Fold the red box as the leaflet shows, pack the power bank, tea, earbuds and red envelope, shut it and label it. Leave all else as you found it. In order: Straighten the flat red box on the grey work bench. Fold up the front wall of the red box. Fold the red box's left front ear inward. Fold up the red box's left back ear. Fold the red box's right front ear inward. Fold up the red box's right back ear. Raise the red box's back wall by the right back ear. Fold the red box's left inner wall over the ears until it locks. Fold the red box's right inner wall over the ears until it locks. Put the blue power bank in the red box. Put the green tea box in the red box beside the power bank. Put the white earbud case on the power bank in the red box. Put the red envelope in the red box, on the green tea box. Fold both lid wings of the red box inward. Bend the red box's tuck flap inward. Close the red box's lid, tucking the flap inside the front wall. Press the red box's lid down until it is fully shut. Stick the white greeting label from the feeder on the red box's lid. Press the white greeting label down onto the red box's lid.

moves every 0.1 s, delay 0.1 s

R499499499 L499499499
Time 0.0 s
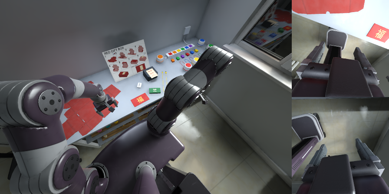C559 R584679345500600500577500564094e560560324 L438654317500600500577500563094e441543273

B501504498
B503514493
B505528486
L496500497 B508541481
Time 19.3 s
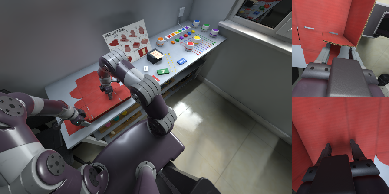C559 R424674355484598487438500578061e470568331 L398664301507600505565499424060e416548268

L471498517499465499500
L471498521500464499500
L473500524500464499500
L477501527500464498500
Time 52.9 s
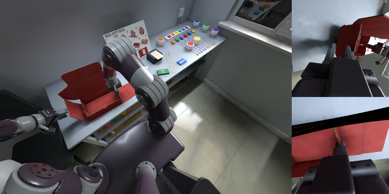C559 R442665357494600506579501561003e478553324 L381643308521578559566444551040e407546251

L524499517497500503500
L521503515497500503506
L518508513
L515510511
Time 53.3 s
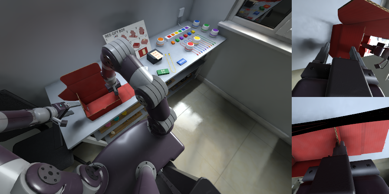C559 R442665357494600507579500562003e478553324 L391643316517582556568450553065e415543254

L510507507500501500500
hold
hold
hold
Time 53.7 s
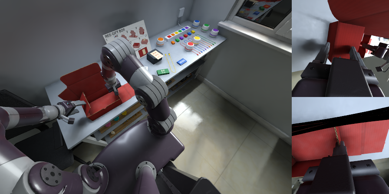C559 R442665357494600507579500562002e478553324 L395646319516582555569450553065e416545257

L507508507500500500496
L513516514500500500505
L511521512
L506523506500500500507
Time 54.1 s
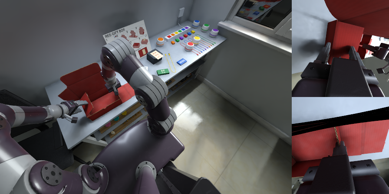C559 R442665357494600507579500562002e478553324 L397649322517582555569450553062e416547260

L503523503498501501500
Re498504502 L503524501496501502491e494511515
L502521501494502503500
L502517501491502503489
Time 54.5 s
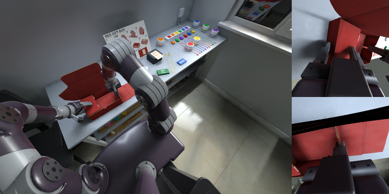C559 R442665357494600508579500561003e478553324 L398659324515584553570453554062e413552265

L500513500489503504500
L499513499488503504490
L497511498487502505487
L497509498487502506490
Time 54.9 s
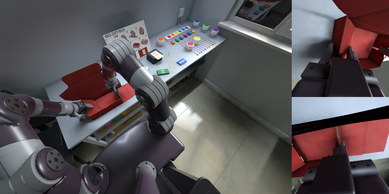C559 R442665357494600508579500561003e478553324 L398665323512592538575467557044e413553272

L497510499485502506491
L497512499484502506495
L497512500488501507500
L498511500492500507500
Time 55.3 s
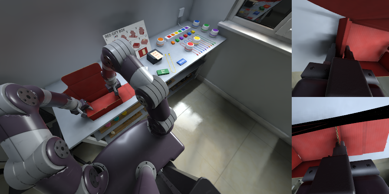C559 R442665357494600508579500561003e478553324 L397669321505599515579487560029e414555279

L498507498495500505500
L498505498497500503469
L497504497
L495503495498500502500
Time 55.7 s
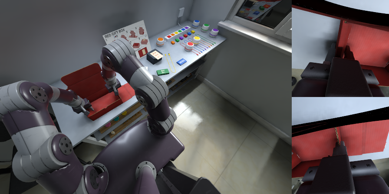C559 R441665357494600508579500561003e477554324 L396671322498600507579497561030e416557283

L494502494
L494500494
L495499495
L496498496
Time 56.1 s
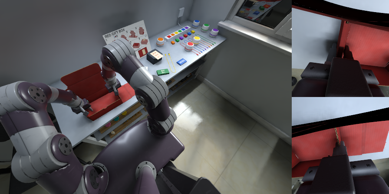C559 R441665357494600508579500561003e477554324 L395671321498600507580497560024e415557282

L498498498
hold
hold
hold
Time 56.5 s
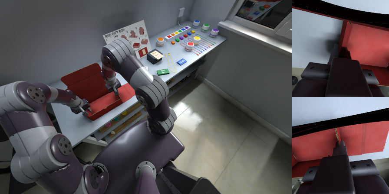C559 R442665357494600507579500561003e478553324 L394670320497600506580499560016e416556282

L499498499
hold
L500498499
L500498499
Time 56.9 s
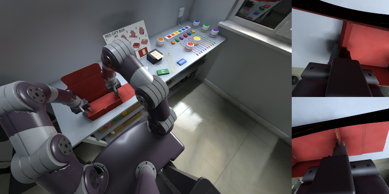C559 R442665357494600507579500561003e478553324 L394670320497600506580499560015e416556282

hold
hold
hold
L500499499499499501500
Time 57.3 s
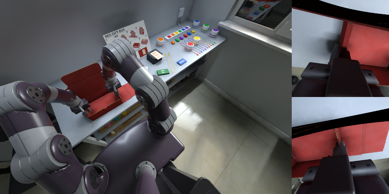C559 R442665357494600507579500561003e478553324 L394670320496600506580499560014e416556281

L499499498497499503500
L498499498496499505500
L498500498
L499502499
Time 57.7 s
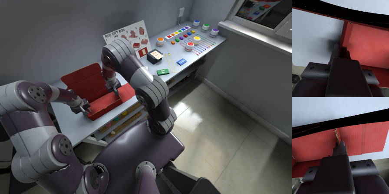C559 R442665357494600507579500561003e478553324 L394670320493600503579504561013e417556282

L499504499
L499505499
L499507499
L500510499
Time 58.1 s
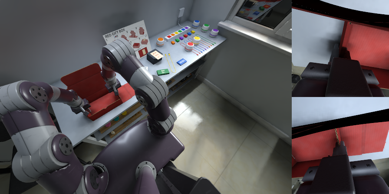C559 R442665357495600508579500561003e477554324 L394671320493600503580504561014e416557283

L500512499
R501505499 L499513499
hold
L500511499
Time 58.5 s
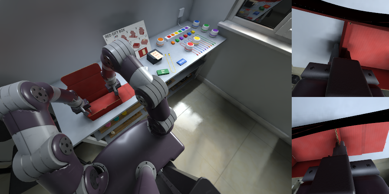C559 R441665357494600507579500562003e477554324 L393671320493600504580503560015e416558283

hold
L500510498
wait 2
R500500501500500500500
hold
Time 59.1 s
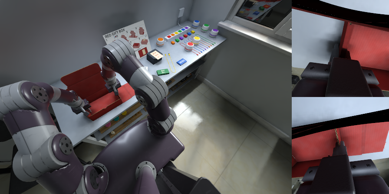C559 R441665357494600507579500562003e477554324 L393672320493600504580503561014e416558283

hold
hold
R499500500500500500538 L501509499498500501500
L501509500499500500500
L502509500500499499500
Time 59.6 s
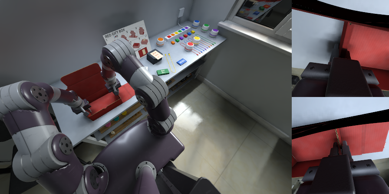C559 R441665357494600508579500562032e477554324 L394672320494600505580502560014e416558283

L502509500500499498500
L502509500
hold
hold
R502480500
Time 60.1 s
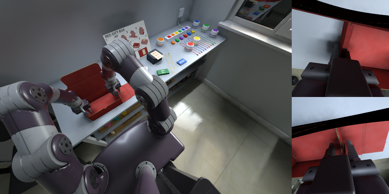C559 R441665357494600508579500562041e477554324 L394672320495600506580501561013e415558283

R504459501499500501460 L502508500
R512454506498501506500 L501503500
R521459513497502511500 L501498499
R530464521496502517500 L501497499
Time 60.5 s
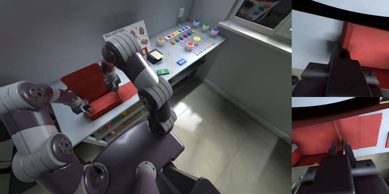C559 R444652358491599506579504561011e485546320 L394672320495600505579500561013e416558283

R537470525495502521500
R542478529496503520500 L501498499502500498500
R543485531497502517500 L500498499504500496500
R543490531497502515500 L499498499505500493500
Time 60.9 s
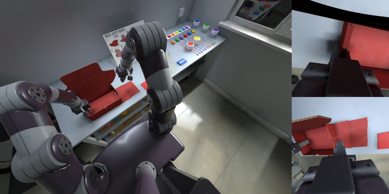C559 R459639368463593501577530557000e503540320 L394671320497600506579499561013e415557281

R542494531498502515500 L499499499507500491500
R536503527503501515500 L498499498508500490500
R528513520506500513500 L498499497508500490500
R514526509501500505500 L499499498507500491500
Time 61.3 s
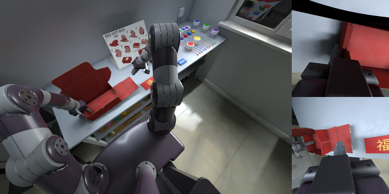C559 R476637382442582500569548554000e515544329 L394671319509598515578484560013e410557278

R502536501494500498500 L499500499505499493500
R494539495493500497500 L499500499503499496500
R489534491
R485520487
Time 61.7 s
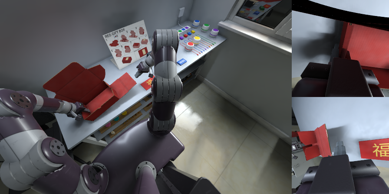C559 R479651384439580496567553552000e517553339 L393671319519596523576471559013e406558276

R483507484
R488501489
hold
R500499499
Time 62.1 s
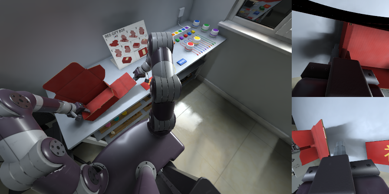C559 R473656379440580496567553552000e513555339 L394671319519596523576471559013e406558276

L500499500
hold
hold
R500499498
R500498498
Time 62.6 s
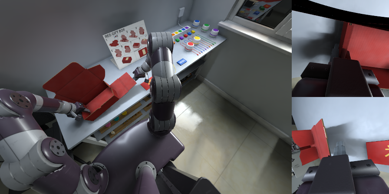C559 R473656379440580496567553552000e513555339 L393671319519596523576471559013e406558276

hold
hold
hold
R492481493
R485464488 L500500499
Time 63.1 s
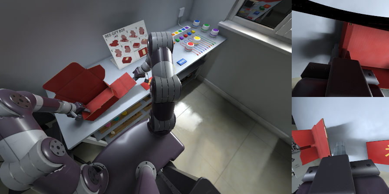C559 R473656379440580496567553552000e513555339 L393671319519596523576471559013e406558276

R486468488499500502500 L500500499499501503500
R490483490498500503500 L501499499496501506500
R490492492497500504500 L502499501494500509500
R488494491497500504500 L502500501493500510500
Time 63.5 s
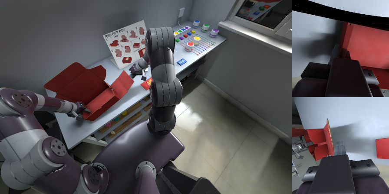C559 R467645375438579496566555551000e511548332 L394671319515597520577476559013e408558277

R485496487 L502500500493500509500
R482499485501500500520 L501499499494501509500
R480500483501500498500 L501501499495501508500
R480500483501500498540 L501502500496500506500
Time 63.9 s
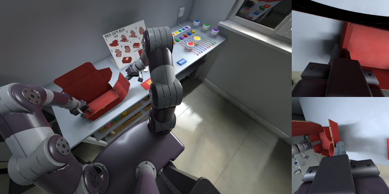C559 R461644370436577494565558550000e509547329 L394672319502600510579493561013e413557280

R477498482502500498500 L501501500
R475496480503500497520 L501501499499500501500
R477499481503500496500
R480503484503500497506
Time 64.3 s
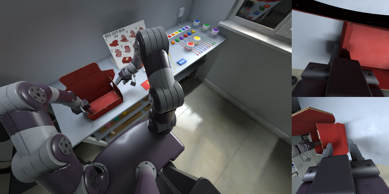C559 R451644362440580497567553551060e503544323 L394672320496600506579499561013e415557282

R483508486
R485510488500499500500
R491506492
R497501497
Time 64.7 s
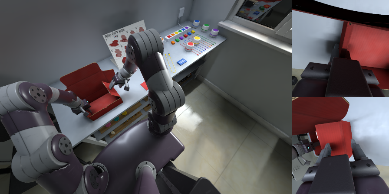C559 R443647356442582499569550553065e499545320 L394672320496600506579500561013e415557282

hold
R500500499
R498501498500500500496
R491508495
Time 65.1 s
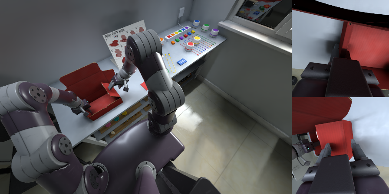C559 R442647356442581498569550553065e498545320 L394672320496600506579500561013e415557282

R484515492500500500509
R486520493
R493522495
R497522497501500498500
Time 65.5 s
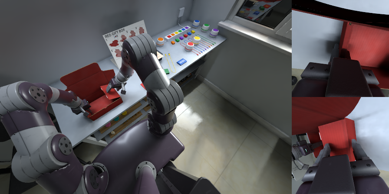C559 R438653353442582498569550553070e494549322 L394672320496600506579500561013e416557282

R499522498501499495491
R499520499501498493500
R500517500501498491481
R502513501502498489500
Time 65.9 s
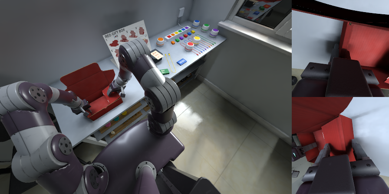C559 R437662353448585498571545555070e490554325 L394672320496600506579500561013e415557282

R504510501502497487468
R505508502502498485500
R504507501501498484490
R502508501501498483490
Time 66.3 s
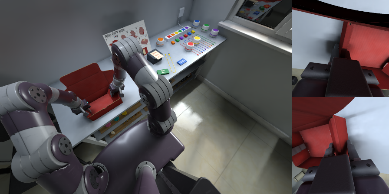C559 R439667354465594499576529558040e483554327 L394672320495600506579500561013e415557282

R502511502502498483500
R502511502503499486494
R501511501503500490500
R501509500503501494500
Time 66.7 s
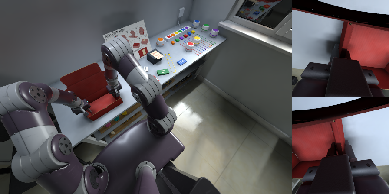C559 R440671355489599502579508561030e474555328 L394672320496600506579500561013e416557282

R501507500502501497490
R503505501502500498490
R505505503502500498490
R506503503
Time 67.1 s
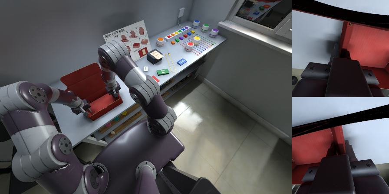C559 R439672356494600504579502561031e472557328 L394672320496600506579500561013e415558283

R507501504
R507499503
R506498502502500497490
R504498501502500498490
